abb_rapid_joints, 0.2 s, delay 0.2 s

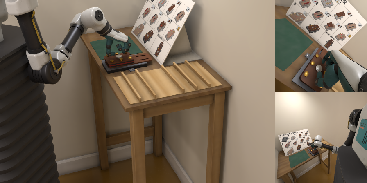R joints 0 6 112 -18 -83 40, 415 -325 48, 0 0 -100, 75 -66 0, 19, tips 17 23 107, 17 70 108, 7 43 72, -10 41 62, -22 41 56. Torso joints 438. Base. Camera -1104 -1148 851, 78 38 -50, 42 -91 -4
MoveAbsJ [0.0,6.2,111.8,-18.2,-83.4,40.4], vmax, fine, tool0;
g_MoveTo 18.5;
Set_thumb [17.5,23.2,106.7];
Set_index [17.3,70.3,108.2];
Set_middle [6.5,43.2,72.2];
Set_ring [-10.1,41.0,61.7];
Set_little [-22.0,40.7,56.0];
Set_torso [437.5];
Set_base [0.0,0.0,0.0];

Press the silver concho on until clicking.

MoveAbsJ [1.3,6.6,114.4,-17.7,-87.1,39.2], vmax, fine, tool0;
g_MoveTo 18.9;
Set_thumb [17.4,22.5,106.7];
Set_index [17.4,70.4,108.1];
Set_middle [6.5,43.6,73.7];
Set_ring [-10.0,40.9,64.2];
Set_little [-21.8,40.6,57.2];
Set_base [-0.1,-0.1,0.0];
